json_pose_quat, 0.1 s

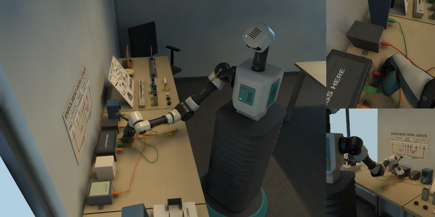R 567 -519 19, 56 -6 -83, -63 -68 -38, 1, tips 18 34 106, 19 56 108, 7 45 63, -10 43 56, -22 42 51. Base. Camera 1156 472 1048, -56 -59 -58, -72 70 -1
{"arm": {"position": [0.567, -0.519, 0.019], "rotation": [0.091, -0.872, 0.392, -0.278], "gripper": 0.001, "thumb": [0.018, 0.034, 0.106], "index": [0.019, 0.056, 0.108], "middle": [0.007, 0.045, 0.063], "ring": [-0.010, 0.043, 0.056], "little": [-0.022, 0.042, 0.051]}, "base": [0.000, 0.000, 0.000]}

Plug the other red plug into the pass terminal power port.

{"arm": {"position": [0.569, -0.521, 0.019], "thumb": [0.019, 0.039, 0.104], "index": [0.020, 0.052, 0.106], "middle": [0.006, 0.045, 0.063], "little": [-0.021, 0.042, 0.052]}}
